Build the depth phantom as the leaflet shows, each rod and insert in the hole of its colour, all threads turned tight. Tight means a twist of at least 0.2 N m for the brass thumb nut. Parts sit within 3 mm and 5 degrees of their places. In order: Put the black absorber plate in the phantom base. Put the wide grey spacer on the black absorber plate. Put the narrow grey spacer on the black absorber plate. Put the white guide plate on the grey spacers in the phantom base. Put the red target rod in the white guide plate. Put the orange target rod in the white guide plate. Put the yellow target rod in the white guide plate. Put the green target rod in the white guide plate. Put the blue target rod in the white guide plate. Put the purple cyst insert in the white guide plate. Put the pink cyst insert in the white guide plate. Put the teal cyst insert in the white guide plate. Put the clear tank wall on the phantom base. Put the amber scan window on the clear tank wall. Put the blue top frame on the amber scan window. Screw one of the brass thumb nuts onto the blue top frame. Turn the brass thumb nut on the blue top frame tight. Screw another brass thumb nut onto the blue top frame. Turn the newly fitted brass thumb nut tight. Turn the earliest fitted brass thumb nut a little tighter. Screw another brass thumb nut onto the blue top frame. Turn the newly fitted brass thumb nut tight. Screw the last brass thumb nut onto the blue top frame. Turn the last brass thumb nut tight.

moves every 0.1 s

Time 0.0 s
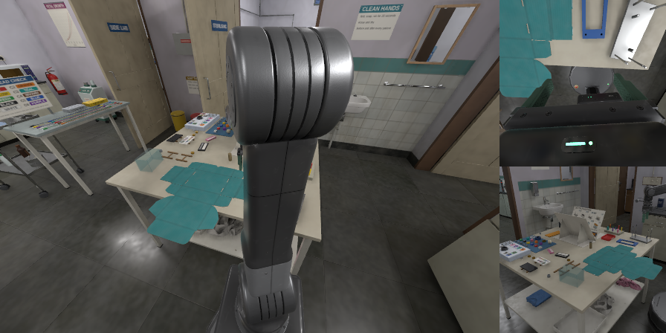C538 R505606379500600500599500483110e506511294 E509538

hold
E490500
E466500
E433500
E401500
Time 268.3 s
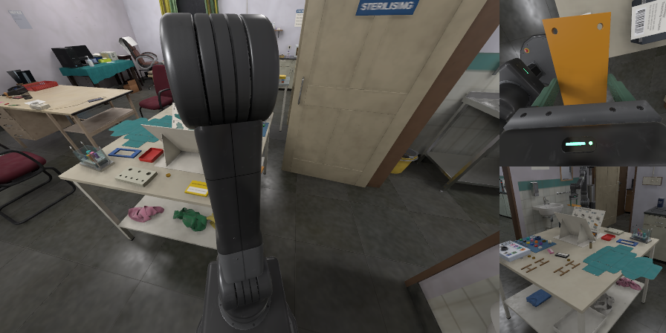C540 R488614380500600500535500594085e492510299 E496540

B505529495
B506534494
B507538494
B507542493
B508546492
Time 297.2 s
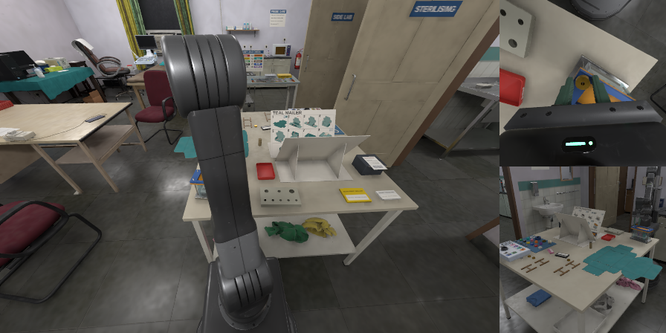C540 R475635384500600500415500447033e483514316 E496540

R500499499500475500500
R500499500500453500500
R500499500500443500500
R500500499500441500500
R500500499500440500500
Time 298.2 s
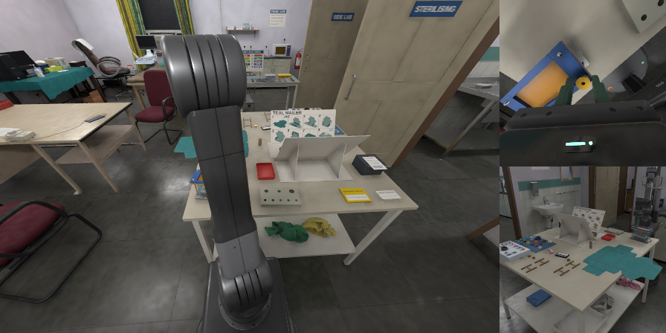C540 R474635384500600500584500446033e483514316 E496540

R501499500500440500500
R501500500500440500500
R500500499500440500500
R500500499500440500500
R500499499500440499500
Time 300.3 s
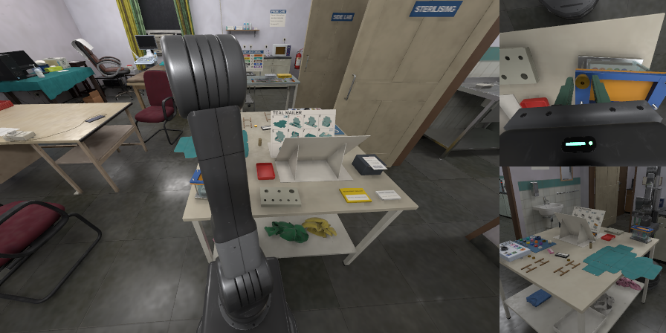C540 R474635384500600500400500496033e483514316 E496540

hold
R501500499
hold
R501500499
hold
hold
R500500499500500500467
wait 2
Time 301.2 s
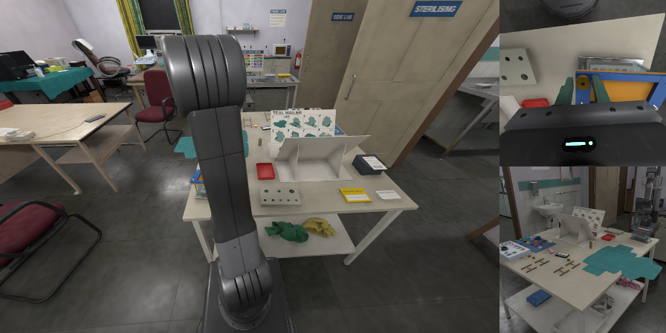C540 R475635384500600500400500497026e483515316 E496540

hold
hold
hold
R501499500500504500500
R501499500500524500500
R501499500500547500500
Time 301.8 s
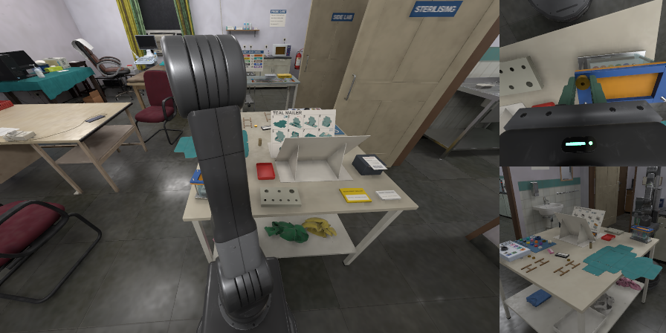C540 R475635384500600500401500511025e483515316 E496540

R501499500500558500500
R501499500500560500500
R500499500501560500500
R500499500501560500500
R501499500500560501500
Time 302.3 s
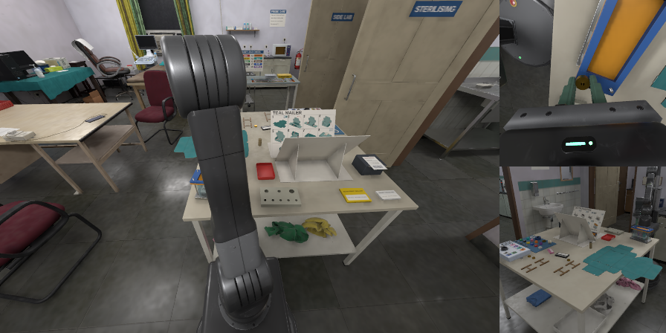C540 R475635384500600500474500597025e483515316 E496540

R501499500500560501500
R501499500500560500500
R501499500500559500500
R501499500500559500500
R501499500500560500500
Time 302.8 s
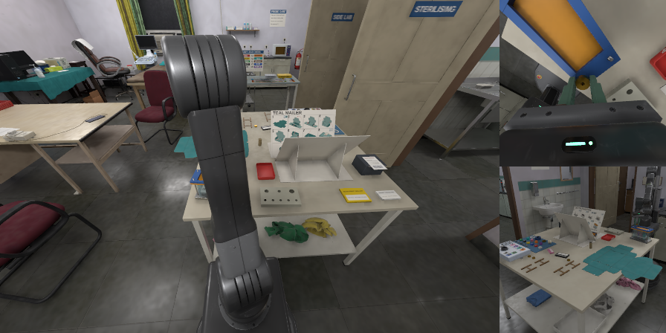C540 R475636384500600500575500567025e483515316 E496540

R501499500500560500500
R501499500500560500500
R501499500500560500500
R501499500500560500500
R501499500500560500500
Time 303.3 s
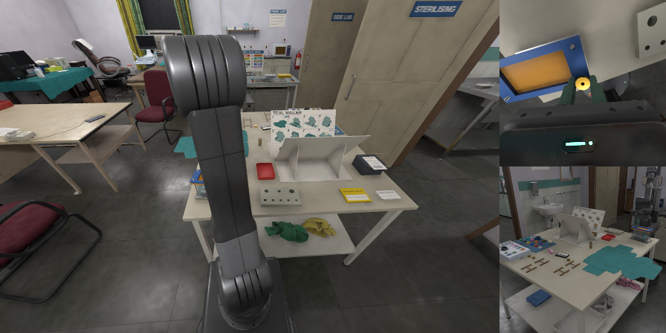C540 R475636384500600500593500463025e483515316 E496540

R501499500500560500500
R501499500500560500500
R501499500500560500500
R501499500500560500500
R501499500500560500500
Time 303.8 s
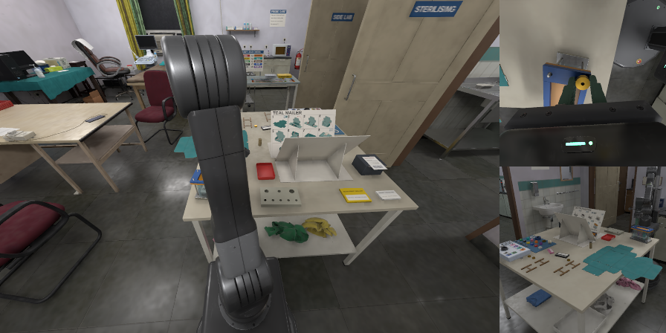C540 R475636384500600500508500400025e483515316 E496540

R501499500500560500500
R501499500500560500500
R501499500500560500500
R501499500500556500500
R501499500500535500500
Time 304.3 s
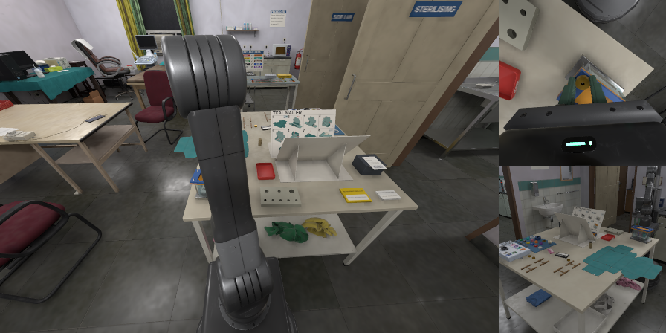C540 R475636384500600500418500443025e483515316 E496540

R501499500500513500500
hold
hold
R501499500500500500510
R501499500500500500509
hold
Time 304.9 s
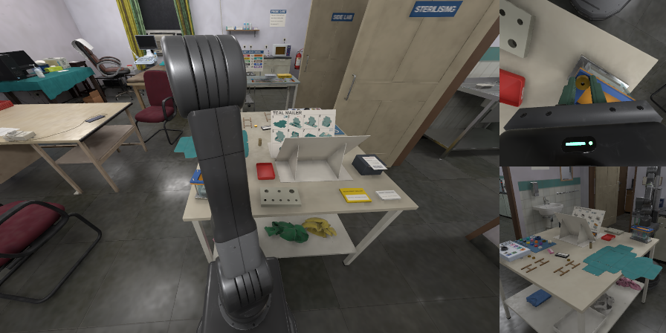C540 R475636384500600500415500447034e483515316 E496540

hold
R500500499500495500500
R500500499500475500500
R500500499500453500500
R500499499500442500500
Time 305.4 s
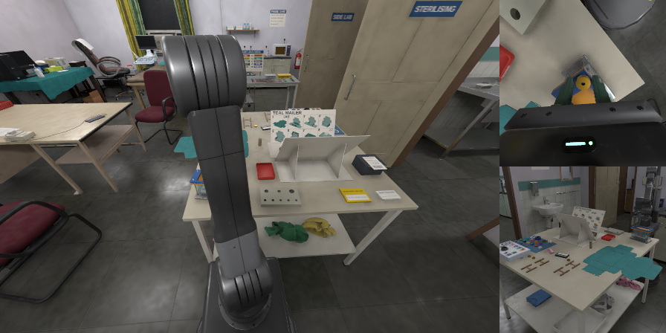C540 R475636384500600500448500415034e483515316 E496540

R500499499500440500500
R501500499500440500500
R501500499500440500500
R500500499500440500500
R500499500500440500500
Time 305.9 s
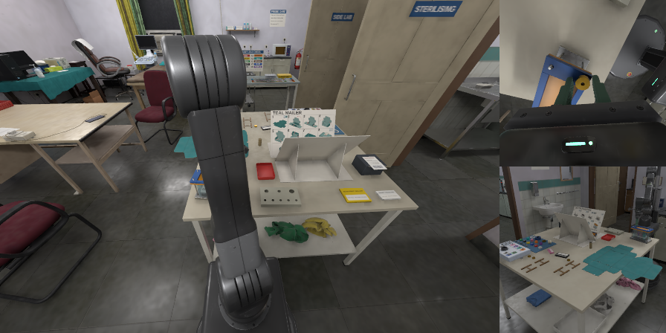C540 R475636384500600500553500415034e483515316 E496540

R500499500500440500500
R501500499500441500500
R501500499500441500500
R500499499500440500500
R500499500500440500500
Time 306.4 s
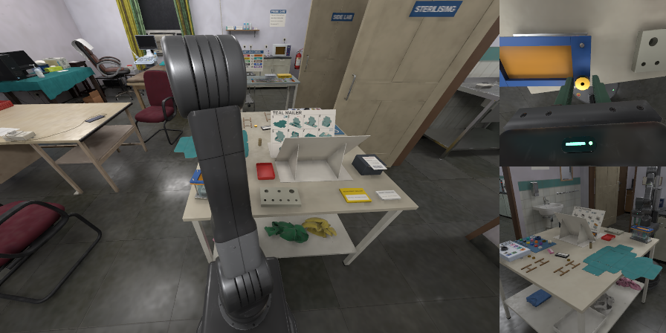C540 R475636384500600500600500498034e483515316 E496540

R500500500500440500500
R501500499500440500500
R500499499501440500500
R500499499501440500500
R500500499500440499500
